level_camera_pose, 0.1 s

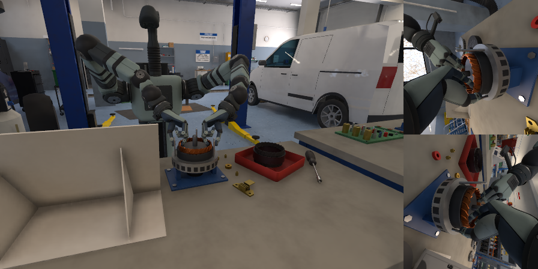R -79 255 647, 2 82 -58, 100 -1 2, 8, tips 13 25 104, 13 54 104, 6 37 62, -8 34 55. L 35 254 650, 0 82 -58, 100 1 1, 8, tips 13 -24 104, 13 -53 104, 5 -37 61, -8 -34 55. Base. Camera 384, 0 33 95, 100 -1 0
R480564412502582442600499502008t500500500i500500500m500500500r500500500 L509564413500582442600501501008t500500500i500500500m500500500r500500500 B500500500

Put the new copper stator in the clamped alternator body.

R480561412502582442600499502012i499508502 L508564412500582442600501501014i498487502m500500502r500500499
